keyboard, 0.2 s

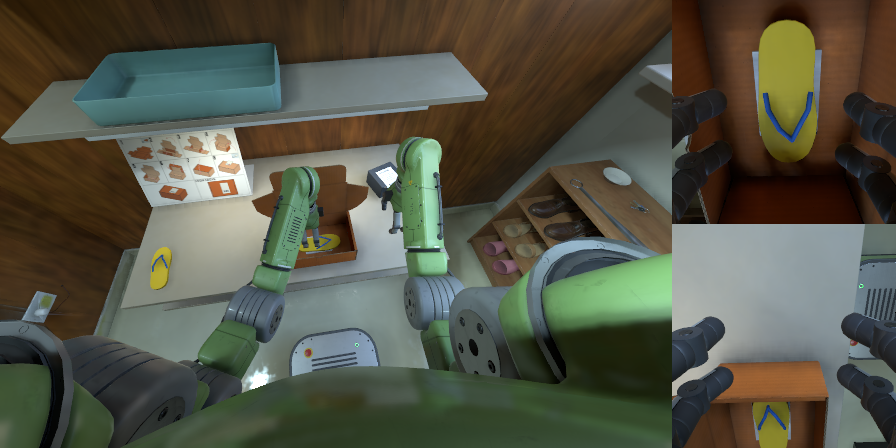R 183 602 384, 0 100 0, 15 0 -99, 70, tips 18 -43 146, 18 43 146, -18 44 147, -18 -43 146. L -85 672 369, 1 100 1, -10 -1 99, 70, tips 19 44 146, 18 -43 146, -18 -43 146, -18 43 147. Base. Camera 785, 0 86 51, 100 0 0

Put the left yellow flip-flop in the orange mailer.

L> a38 r11 s9 e6
